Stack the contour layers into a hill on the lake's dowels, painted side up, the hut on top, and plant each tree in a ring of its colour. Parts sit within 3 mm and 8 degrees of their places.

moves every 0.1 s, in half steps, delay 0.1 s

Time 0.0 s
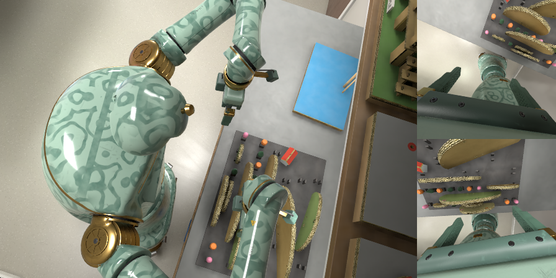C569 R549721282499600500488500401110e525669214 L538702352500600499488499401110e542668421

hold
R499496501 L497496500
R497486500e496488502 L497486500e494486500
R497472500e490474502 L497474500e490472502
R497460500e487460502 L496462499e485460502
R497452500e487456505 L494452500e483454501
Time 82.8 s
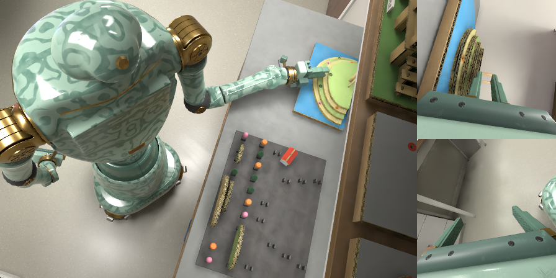C569 R365857372472553580588547500110e387758314 L641758418599501517502400498020e520760384

hold
L494498500501504501500
L489496500503508503500
L484488491510516504500
L483478477516526504500
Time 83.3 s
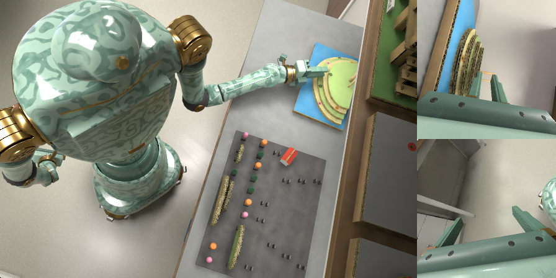C569 R365857372472553580588547500110e387758314 L639757417599503511503400495020e517761387

L481468455526534502500
L479460437533540500500e465492588
L476458420537544499500e471486590
L474460410538546497500e480480593
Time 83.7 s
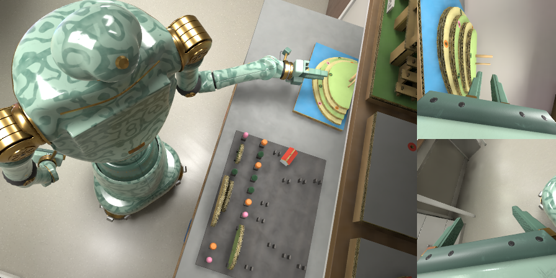C569 R365857372472553580588547500110e387758314 L635750406599504485500404474020e511760404

L471462405538544491500
L468462402539544487500
L464462404540542483500
L464462407539540479500
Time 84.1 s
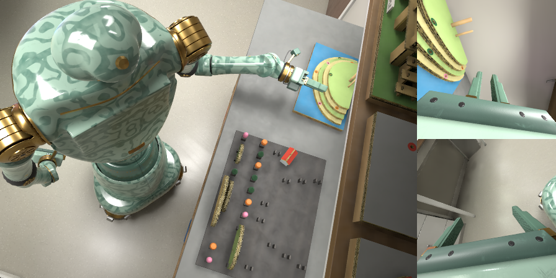C569 R365857372472553580588547500110e387758314 L628742387590505457481415451020e509754421

L462462405537538474500e521464566
L461466407536538473505e529466554
L459466405536538470500e534466548
L457470405534536469503e539464544
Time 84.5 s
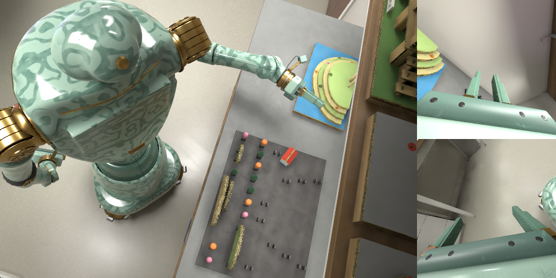C569 R365857372472553580588547500110e387758314 L620735368576503435452436440025e514748432

L455474410533534468500e541468535
L453476413531534463504e545472528
L451480414530534462500e547476519
L451484417530534462503e548478509
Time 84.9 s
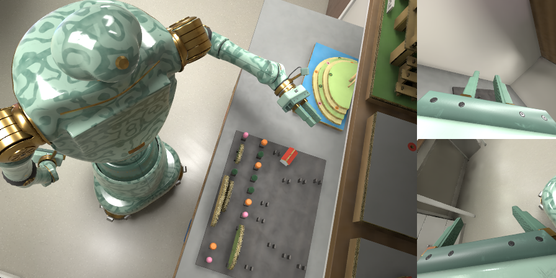C569 R365857372472553580588547500110e386758314 L611731349559503419425465444032e523742438

L452486420528532461500
L450488424527532459500
L450490427525532458500
L450492430524534457500
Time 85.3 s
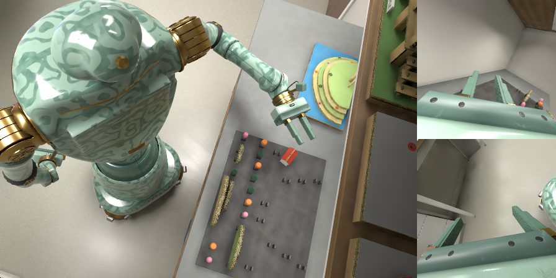C569 R365857372472553580588547500110e387758314 L600729333539505408408499461035e533739437

L449494434521532457500
L449496437520532458503
L449498440518534457500
L451500444518534457500
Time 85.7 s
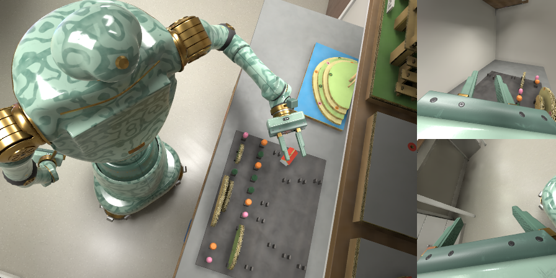C569 R365857372472553580588547500110e387758314 L588728318515511402407536490038e543737433

L450502448515534457500
L450504451515534457500e543494469
L452506455512534457500
L453508459512536457500
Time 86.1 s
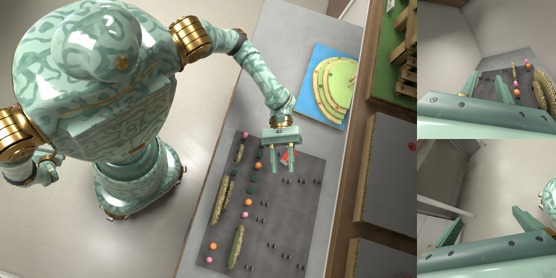C569 R365857372472553580588547500110e387758314 L579729309497518402421560513038e552735427

L453510462512536457500
L455512466512536457500
L456514473511536459500
L457514476511538459500
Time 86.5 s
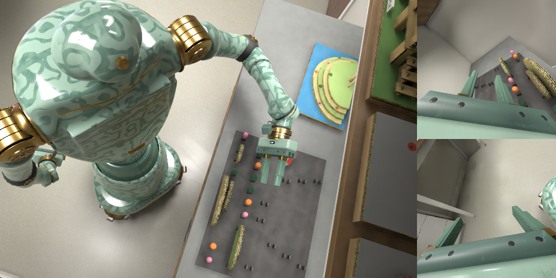C569 R365857372472553580588547500110e387758314 L570731302478530407450579537038e560732420

L460514479510538457500
L461516480508538459500
L461516483510540460500
L463516487510540460500
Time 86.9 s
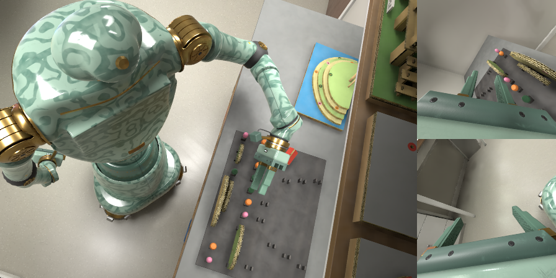C569 R365857372472553580588547500110e387758314 L561735298464544418488585551038e567729411

L466516490508540461500
L467516491508542461500
L469516493508542461500
L472516495508540461500
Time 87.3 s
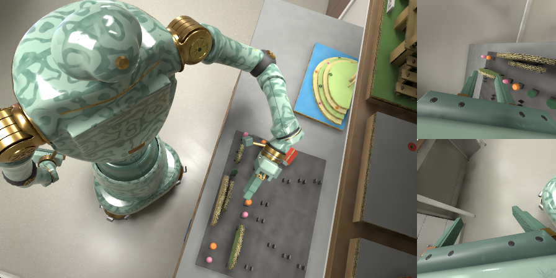C569 R365857372472553580588547500110e387758314 L554739295456562436533578553038e572727401

L473516497510542463500
L474516498510542463500
L477516501510542463500
L479516502511542464500
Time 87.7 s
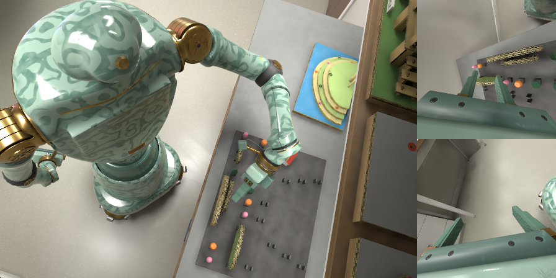C569 R365857372472553580588547500110e387758314 L549742295457576452564564543038e575723390

L482516502511544464500e506488443
L482516502513544466500
L483516504513542466500
L486516503513542466500
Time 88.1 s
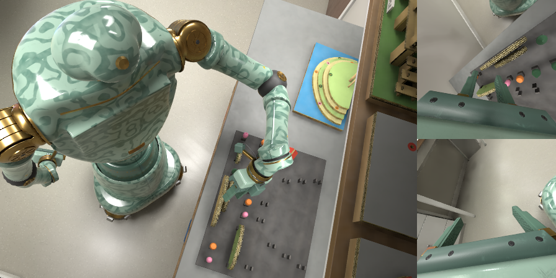C569 R365857372472553580588547500110e387758314 L545745296466590472588541523038e576720378

L487516505513544466500
L487516505516544465500
L489514506516542465500
L490514505513540468500
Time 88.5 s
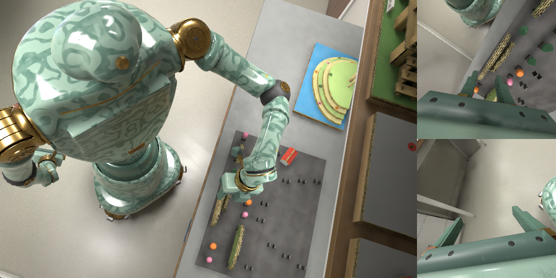C569 R365857372472553580588547500110e387758314 L543749297483598490599516496038e576715367

L493512505512534475500
L494510503511526480500
L497506503506520484500
L497504503505514488500
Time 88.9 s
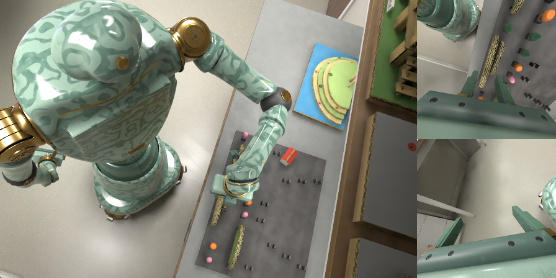C569 R365857372472553580588547500110e387758314 L542751297499600499597501474038e575713361

hold
hold
hold
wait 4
L499506501500498500497
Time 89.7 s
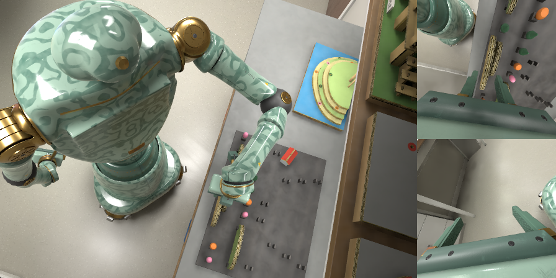C569 R365857372472553580588547500110e387758314 L542751297500600500596500473038e575712360

L497514500500496500487
L499524499
L500532500
L500532500e488532508
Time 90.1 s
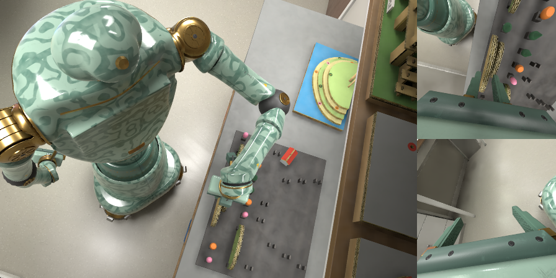C569 R365857372472553580588547500110e387758314 L541756297500600500597500475025e574715360

L500522500
L500510500
hold
hold
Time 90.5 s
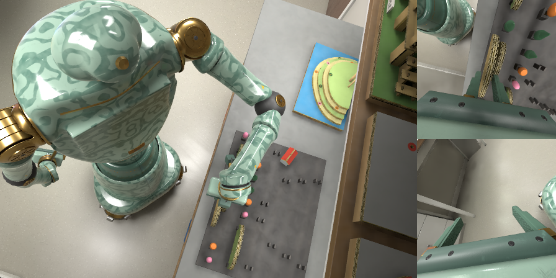C569 R365857372472553580588547500110e387758314 L541759297500600500597500475025e573718361

L499500501500500500484
hold
hold
hold
L500500500500500500497
L500500500500500500507
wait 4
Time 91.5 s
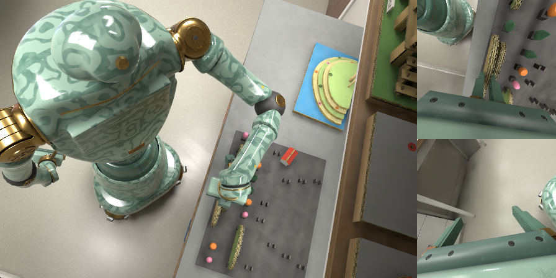C569 R365857372472553580588547500110e387758314 L541759297500600500597500475011e573718361

L500490500
L500478500
L499460501
L499442501496500502500
L499426499486500503500
